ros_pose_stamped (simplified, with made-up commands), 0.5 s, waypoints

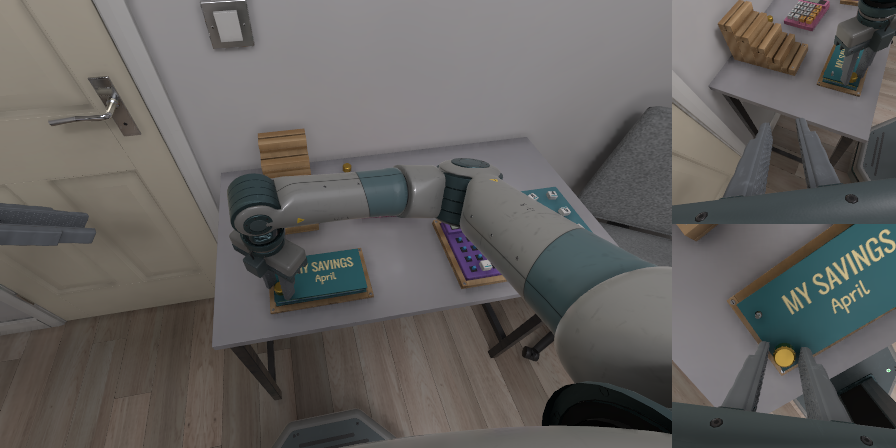R 445 49 47, 0 0 -100, -66 -75 0, 36. L 501 333 244, 35 -61 -71, -87 -50 0, 30. Base. Head -10 53. Camera 128 -10 658, 60 -11 -80, -17 -98 0
right_pose: {position: {x: 0.4454, y: 0.0494, z: 0.0470}, orientation: {x: 0.935, y: -0.356, z: -0.001, w: 0.002}}
right_gripper: {position: 0.0363}
left_pose: {position: {x: 0.5008, y: 0.3329, z: 0.2444}, orientation: {x: 0.801, y: -0.463, z: 0.329, w: 0.190}}
left_gripper: {position: 0.0297}
base: {forward: 0.0000, left: 0.0000, turn_left: 0.000}
head: {pan: -0.176, tilt: 0.917}

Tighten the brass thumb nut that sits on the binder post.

right_pose: {position: {x: 0.4455, y: 0.0490, z: 0.0470}, orientation: {x: 0.963, y: 0.268, z: -0.001, w: 0.001}}
left_pose: {position: {x: 0.5007, y: 0.3329, z: 0.2446}, orientation: {x: 0.801, y: -0.463, z: 0.329, w: 0.190}}
